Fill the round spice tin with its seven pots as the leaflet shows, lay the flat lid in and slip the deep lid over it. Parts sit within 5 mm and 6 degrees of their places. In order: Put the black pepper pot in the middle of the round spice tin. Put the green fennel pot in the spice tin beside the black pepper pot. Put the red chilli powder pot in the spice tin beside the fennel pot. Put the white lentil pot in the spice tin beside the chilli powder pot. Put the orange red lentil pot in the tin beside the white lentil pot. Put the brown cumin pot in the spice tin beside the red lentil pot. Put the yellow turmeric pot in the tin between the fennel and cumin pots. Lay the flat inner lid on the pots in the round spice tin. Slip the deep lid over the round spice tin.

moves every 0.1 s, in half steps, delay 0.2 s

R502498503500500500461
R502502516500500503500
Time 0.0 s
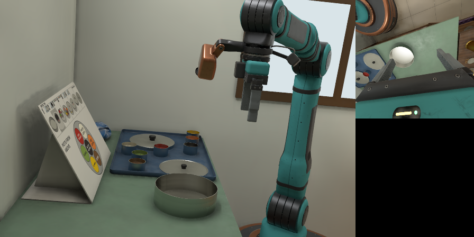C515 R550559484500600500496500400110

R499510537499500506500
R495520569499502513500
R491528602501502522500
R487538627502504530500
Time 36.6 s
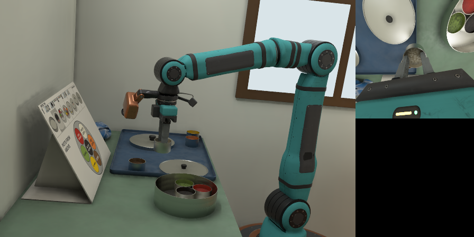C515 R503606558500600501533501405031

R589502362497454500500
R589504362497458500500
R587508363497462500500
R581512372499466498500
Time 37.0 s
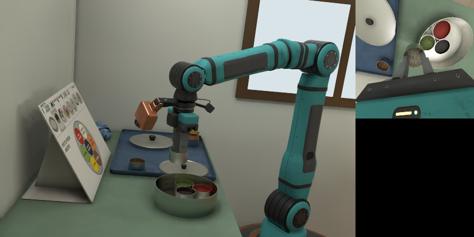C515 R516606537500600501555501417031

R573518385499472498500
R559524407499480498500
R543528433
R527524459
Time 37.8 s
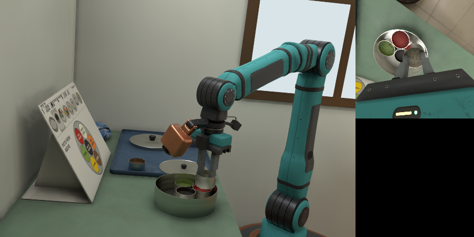C515 R533612511500600500571500430031

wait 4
R502496503
hold
hold
R501508502
R501522502
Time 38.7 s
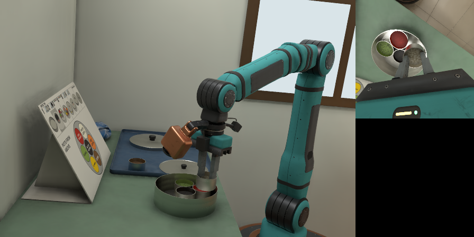C515 R533612511500600500571500430031

R503534500
R503540500
R504540499
R503540500
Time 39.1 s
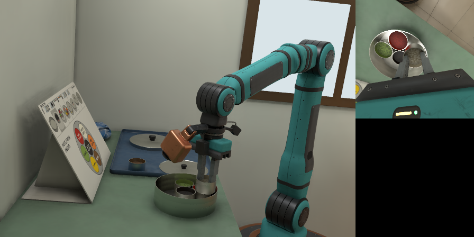C515 R533617511500600500571500430031

R503540500
R502536503
R501534502
R502528503
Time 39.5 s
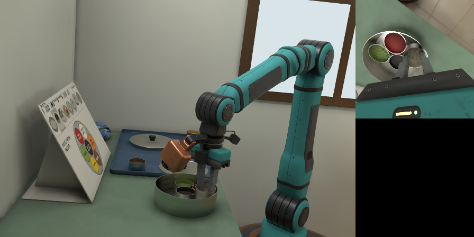C515 R533623511500600500571500430031

R503522500
R503516500
hold
R501504502
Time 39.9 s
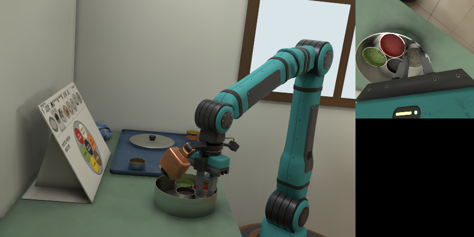C515 R533627511500600500571500430031

hold
hold
hold
R501498502500500500490
R501498502500500500490
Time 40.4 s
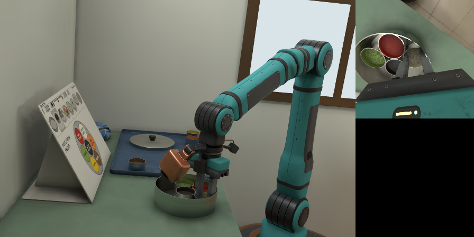C515 R533628511500600500571500430031

R501498502500500500490
R504496502498500501493
hold
R504496502
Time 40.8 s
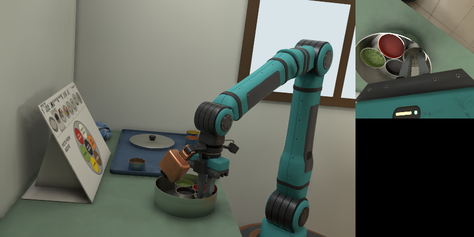C515 R533628511500600500571500430014

R501494502
R501476502
R501452504
R500424524496504505500
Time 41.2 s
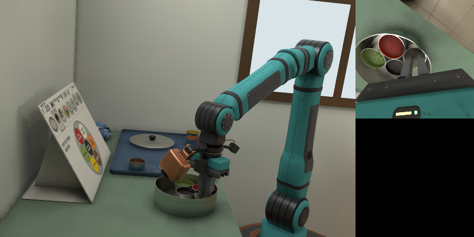C515 R533628511500600500571500430014

R500408552492510510500
R496414588485518518500
R495432618480524524500
R495456638476530529500
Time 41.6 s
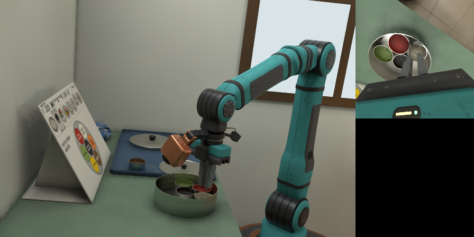C515 R533616517496600496569500427014

R493470647477532533500
R492482652480536534500
R492488655481538533500
R492492659487542526500
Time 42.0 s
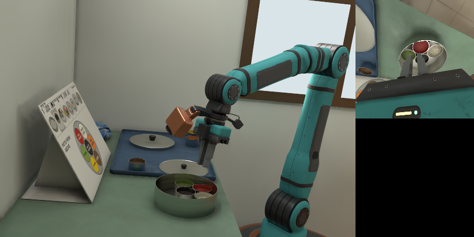C515 R531610537480597486556500417014

R495494663492544520500
R497496666498546511500
R498498668500548507500
R500500666501548502500
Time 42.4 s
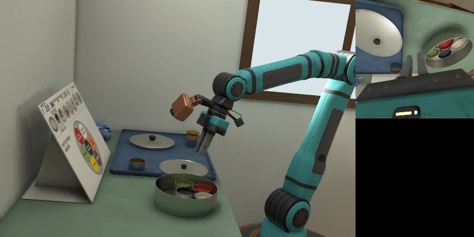C515 R529609561466593485537499407014

R501500668503550500500
R501500668503550500500
R501500668504550499500
R501500668502548496500
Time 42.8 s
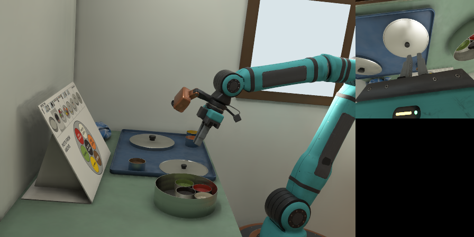C515 R529610586463593494513499401014

R503500667501548492500
R504502666500546483500
R508504663499544474500
R508508661496540466500
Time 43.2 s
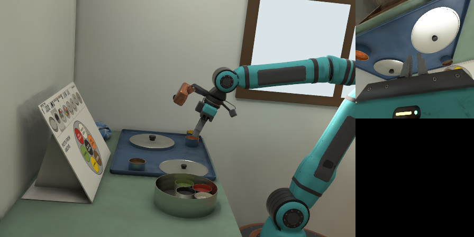C515 R529610611466594502488498401014

R509512658493538463500
R509518655491534463500
R510526650489530464500
R510536635490526468500
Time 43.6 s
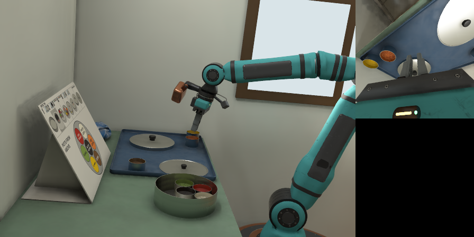C515 R529611635483598504468498405014

R507546615492520474500
R506548581495514482500
R504546551
R503532525
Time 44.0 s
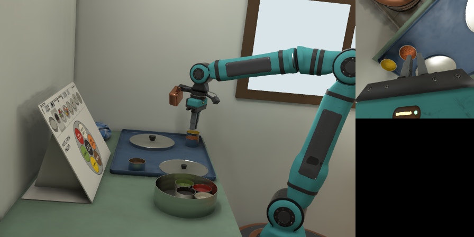C515 R530617653497600500457499410014

hold
hold
hold
hold
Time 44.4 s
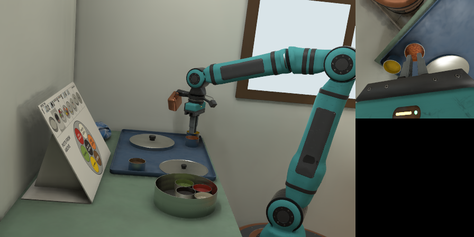C515 R530621656500600499456499410014

hold
hold
R500500497
hold
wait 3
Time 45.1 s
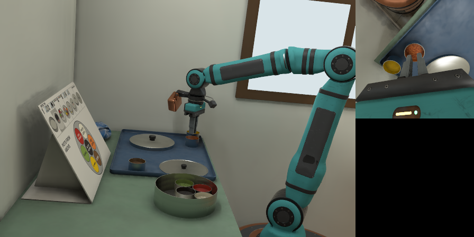C515 R530622656500600500456500410014

R503512498
R503524498
R505532497
R503530498
R504524499
R503516500
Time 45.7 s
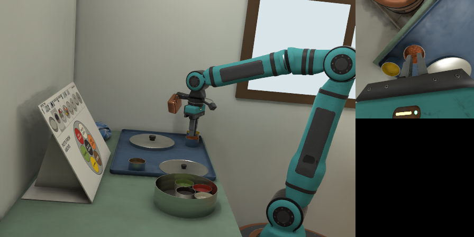C515 R530625656500600500456500410014

R503510500
R502504499500500500521
hold
hold
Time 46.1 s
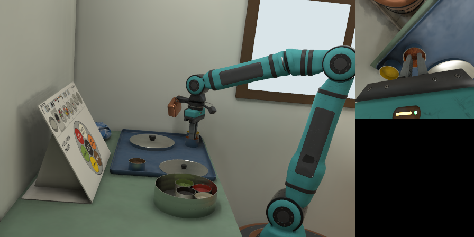C515 R530628656500600500456500410014

hold
R502496499
R502480499
R502458499
R501426494500498500500
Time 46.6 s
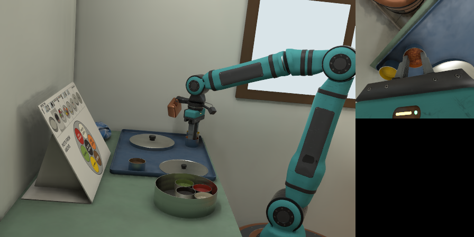C515 R530628656500600500456500410031

R500402483500496500500
R498398448500490500500
R495408410500482500500
R493430375500476500500
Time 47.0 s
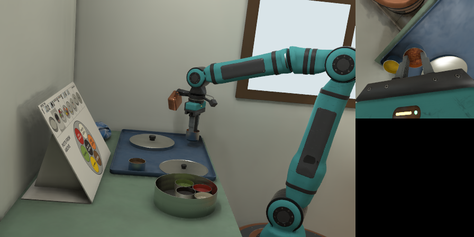C515 R530616654500600500457500410031

R491452355500472500500
R489468346500468500500
R489480342498466501500
R490488340498462501500
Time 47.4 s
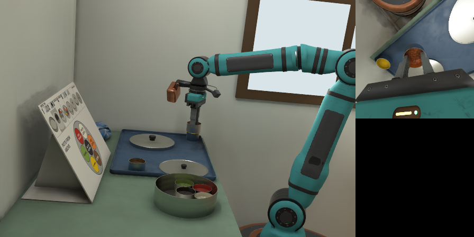C515 R529607634500600501469501405031

R492494339498460501500
R492496339497458500500
R489498339497458500500
R489498339497458500500
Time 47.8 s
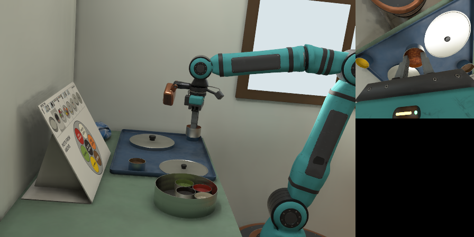C515 R528606611500600501489501401031

R489500339497456500500
R489500339497456500500
R489500339497454500500
R489500339497454500500
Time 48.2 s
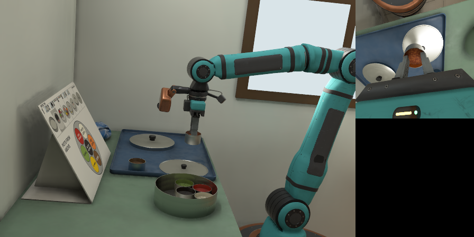C515 R526606587500600501512501401031

R491498338498454501500
R492498339498456501500
R491500338497458500500
R489500339497460500500
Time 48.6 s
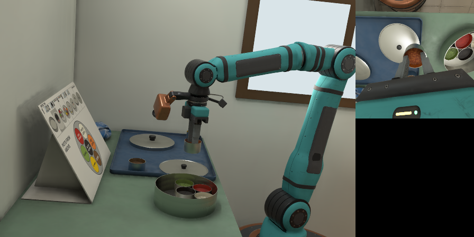C515 R525606563500600501535501406031

R489502339497460500500
R489502339497462500500
R490502340497464500500
R490508343497468500500
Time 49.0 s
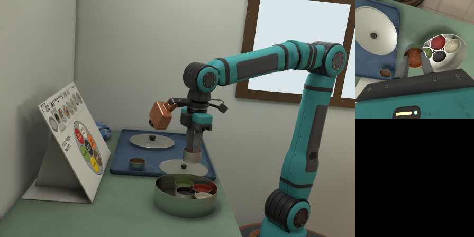C515 R523606539500600501553501415031

R489512346497472500500
R490516360498476501500
R494520380500482500500
R495526410500488500500
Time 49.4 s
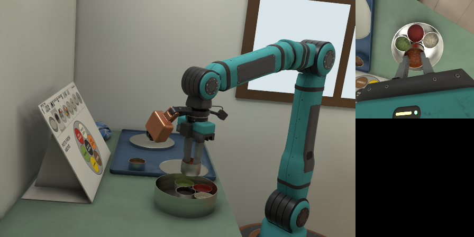C515 R522607516500600500566500425031

R496528439
R499522467497496500500
hold
hold
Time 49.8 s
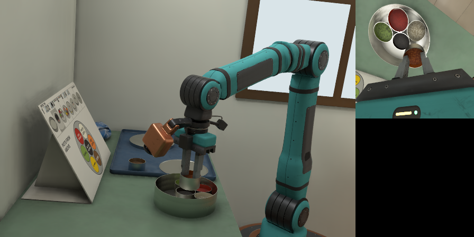C515 R521611504500600501570501428031

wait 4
R502496503
hold
hold
R501510502
R500522503
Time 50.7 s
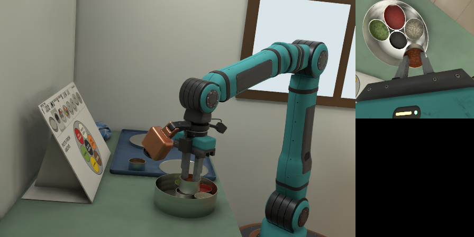C515 R521612503500600500570500429031

R498534501
R500540500
R502540499
R502540499
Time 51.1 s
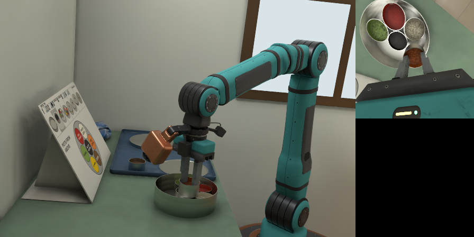C515 R521616503500600500570500429031

R503540500
R501538502
R501534502
R502530503
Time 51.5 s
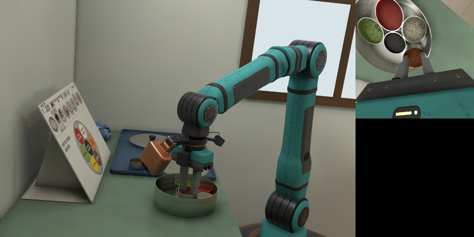C515 R521623503500600500570500429031

R502524503
R501518502
hold
hold
